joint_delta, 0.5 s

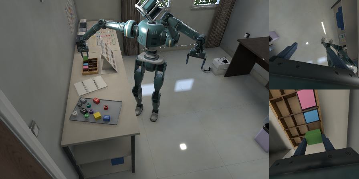R joints 31 94 -79 54 -54 56 -85, 193 -750 910, -1 0 -100, 56 -83 0, 50. L joints 140 -10 110 108 44 72 99, 312 474 1217, 0 0 -100, 0 -100 0, 110. Torso joints 499. Base. Camera 1535 501 1984, -67 -30 -68, -41 91 0

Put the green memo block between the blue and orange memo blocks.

R500500502501496501503490 L500501500499500500500500 B501500502
